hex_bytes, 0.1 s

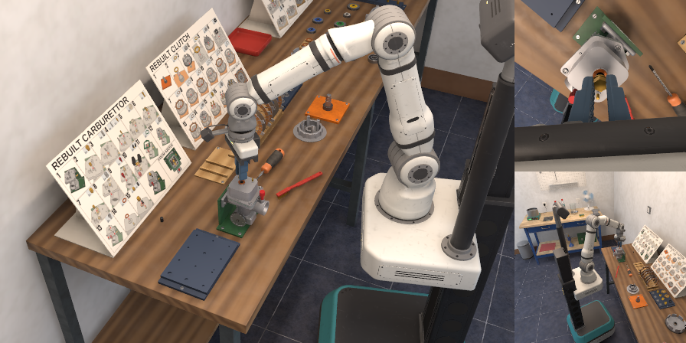R -37 1084 1239, -1 100 0, -39 -1 92, 13. Base. Camera 2119, 0 66 75, 100 0 0

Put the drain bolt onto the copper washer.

80280081B800800800FFE800800800
